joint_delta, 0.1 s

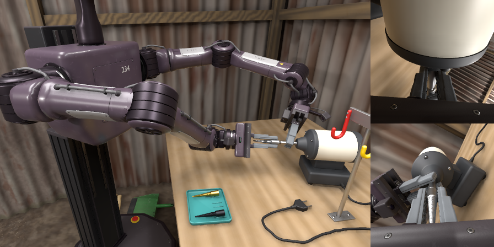R joints 91 -13 -129 83 15 -78 -5, 566 214 118, 95 31 0, 16 -48 -86, 15. L joints 98 41 -116 53 -52 72 -50, 613 230 118, -6 -83 -55, 17 -55 82, 12. Torso joints 616. Base. Camera 622 -480 485, -44 80 -42, 88 47 -2

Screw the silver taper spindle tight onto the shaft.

R466511501488631511632494 L500500501500501500500488 B500500500
